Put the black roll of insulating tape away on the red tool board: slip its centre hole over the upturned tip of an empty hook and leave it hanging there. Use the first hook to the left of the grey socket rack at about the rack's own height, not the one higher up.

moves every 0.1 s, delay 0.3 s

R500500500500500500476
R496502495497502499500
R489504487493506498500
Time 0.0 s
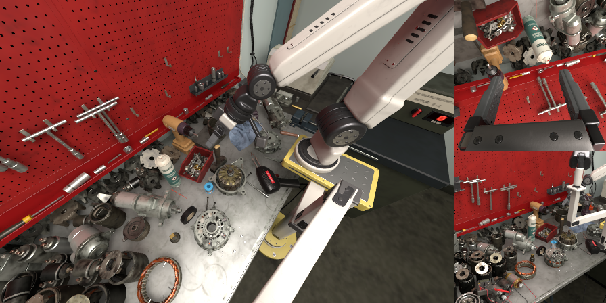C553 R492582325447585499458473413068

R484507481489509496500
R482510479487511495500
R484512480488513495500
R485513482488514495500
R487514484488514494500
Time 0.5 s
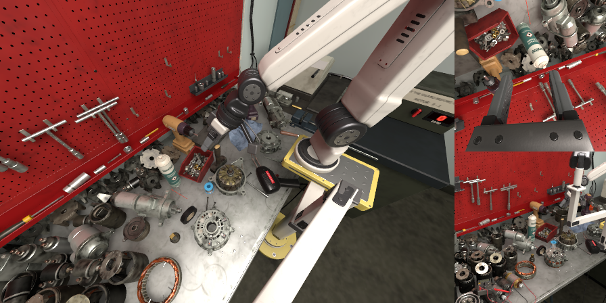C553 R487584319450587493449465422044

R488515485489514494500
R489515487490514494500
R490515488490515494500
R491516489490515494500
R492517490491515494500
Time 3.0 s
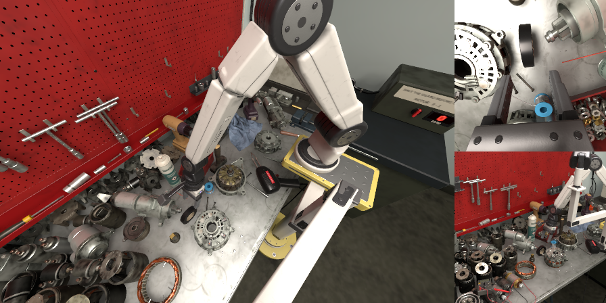C553 R469635296480595476422499562044

hold
R500502499
R498510495
R495519491
R494522490
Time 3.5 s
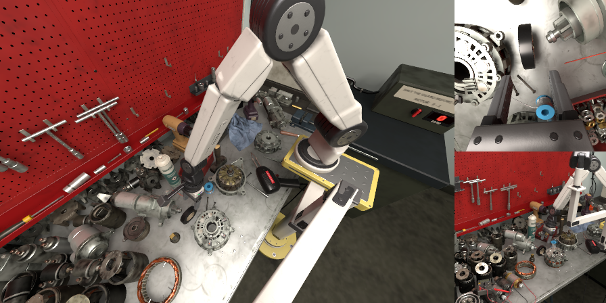C553 R468636296481595476422500562044

R494519491
R496510495
R499503498
hold
hold
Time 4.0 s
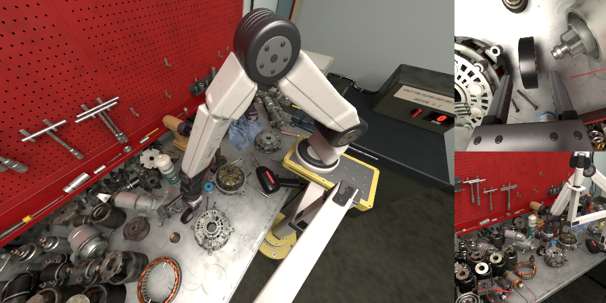C553 R466645292481595476422500562044

R500500500501500500460
R500500500501500500460
R500500500500500500467
hold
hold
hold
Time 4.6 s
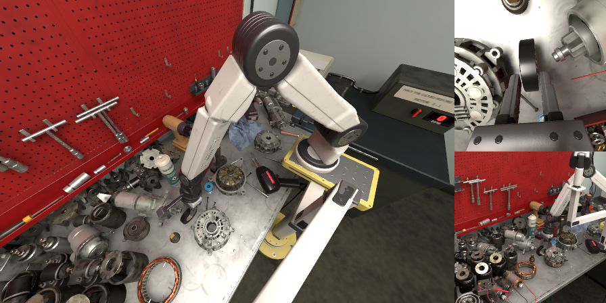C553 R466645292481596477422500562017

R499482502500500503500
R499463504501500507500
R498454508504498511500
R499454512507497514500
R499456517509497516500
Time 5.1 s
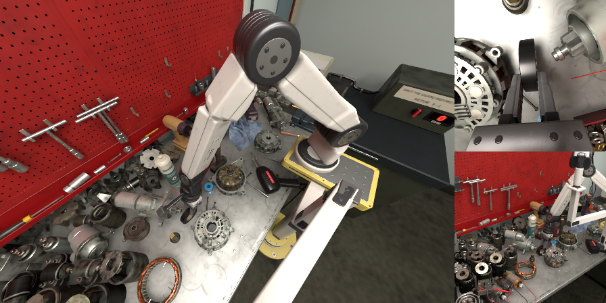C553 R466642292480595477422499562017

R499458522510498517500
R499462527510499516500
R499465530510500516500
R499468534511501516500
R500470537511502516500
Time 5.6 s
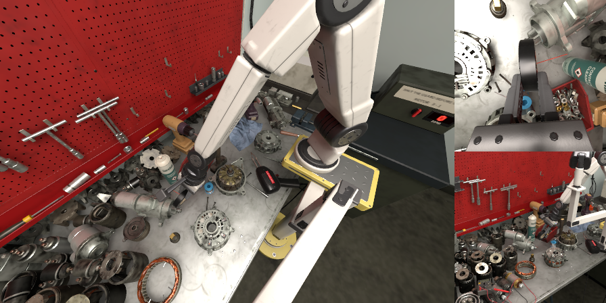C553 R465618300457589487423471557017

R500473540511503515500
R499476542512504515500
R499479544512505514500
R499481546512506514500
R499483549513506513500
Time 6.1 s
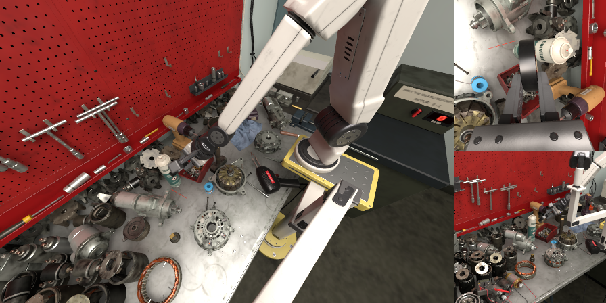C553 R465601318433574505437440550017

R498484551514506513500
R497486553514507512500
R496488554513507512500
R495490556513507512500
R493492557513507512500
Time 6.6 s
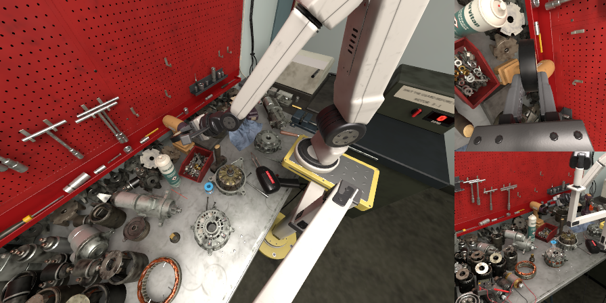C553 R465591343419551527460416537017

R491494557513506511500
R488496556513505511500
R485498554513505512500
R483499551512504512500
R482500543510502511500
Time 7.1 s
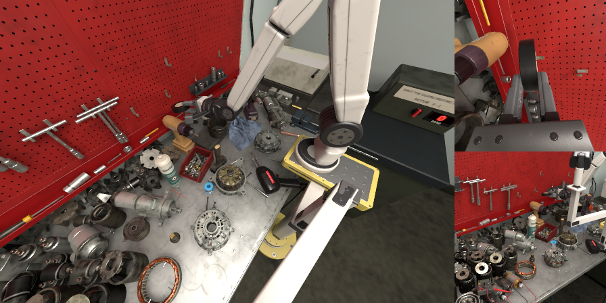C553 R462586373415524547483403519017

R483501533508501509500
R489501518505501505500
R496500506
hold
hold
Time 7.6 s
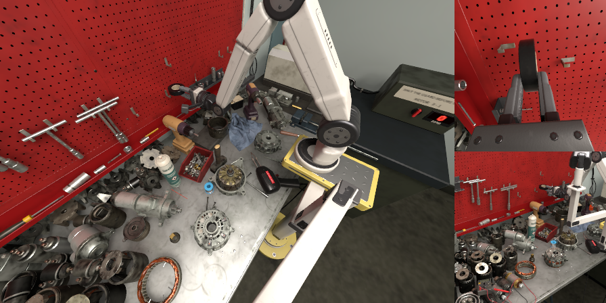C553 R453586398416497553503400499017

R495504501500500501500
R490509502501500502500
R485513503502500503500
R484516504502500503500
R486516503
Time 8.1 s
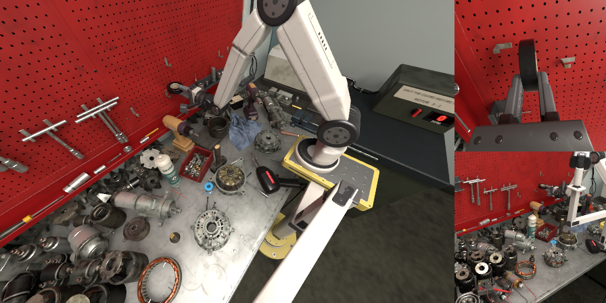C553 R451587400416494554505400497017

R491513502501500501500
R495511501
R499510501
R500508500
R500506500
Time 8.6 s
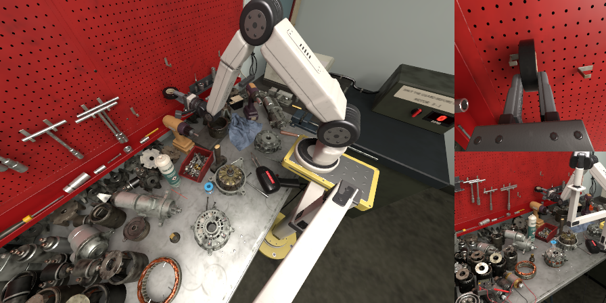C553 R444594401416490554509401494017

R500504500
hold
hold
hold
R498500500500500500540
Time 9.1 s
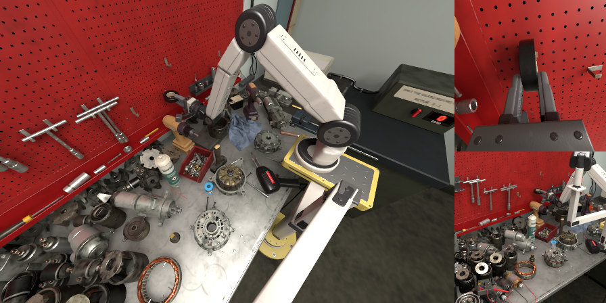C553 R444598402416489554509401494017

R495500500500500500540
R493500502499500498540
R491501506498500497527
R490503508497500496500
R491506508496500494500
R492507506496500494500
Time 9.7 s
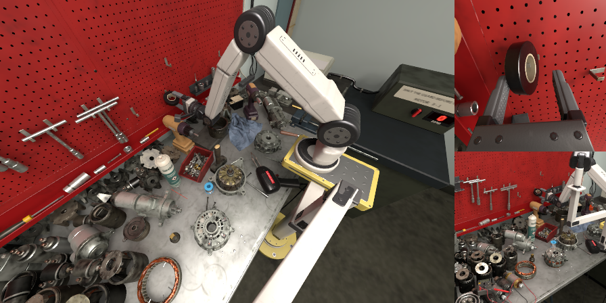C553 R442598402416491554507400495059

R494508505496500494500
R496510503496500493500
R498509502496500493500
R501506499496500495500
R504502497497500496500
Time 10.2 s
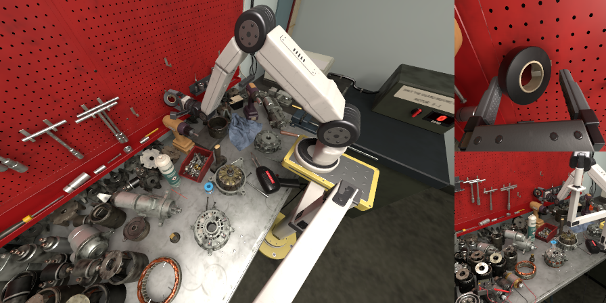C553 R438601406416502554498400501068

R512498493498500496500
R519493491497500495500
R528489489495500492500
R533486488494500491500
R529487490495500492500
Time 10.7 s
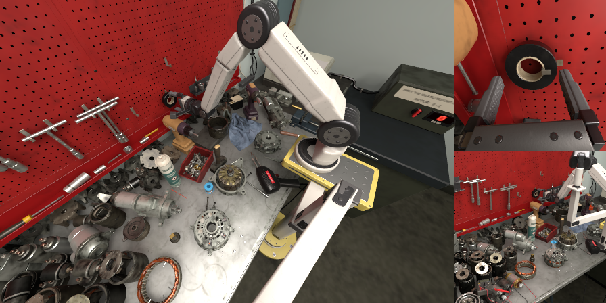C553 R440603405417514553488401507068

R521490493496500494500
R511494497498500496500
hold
hold
hold
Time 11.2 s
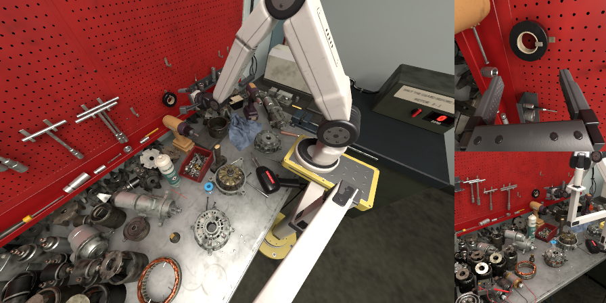C553 R454597399420530552475404516068

R500500500
hold
hold
hold
hold
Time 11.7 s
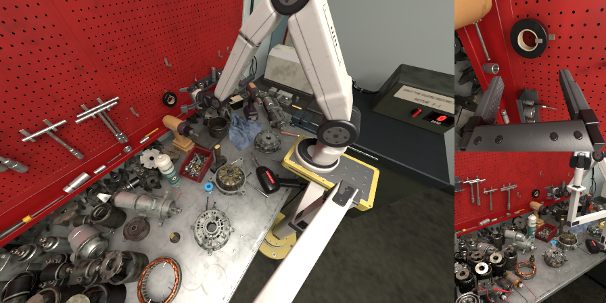C553 R455597399420531551474405517068

hold
hold
hold
hold
hold
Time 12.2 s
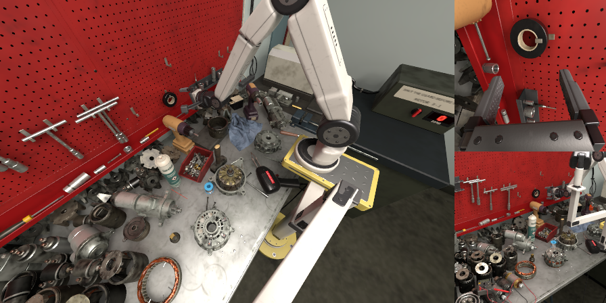C553 R455597399420531551474405517068

hold
hold
hold
hold
hold
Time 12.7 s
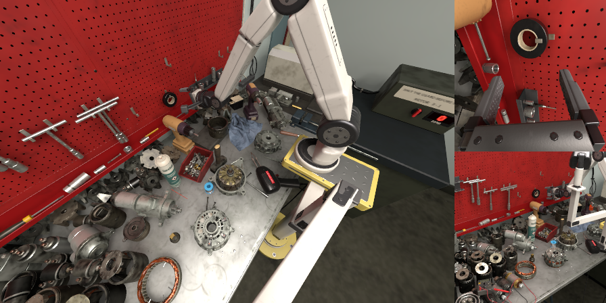C553 R455597399420531551474405517068

done
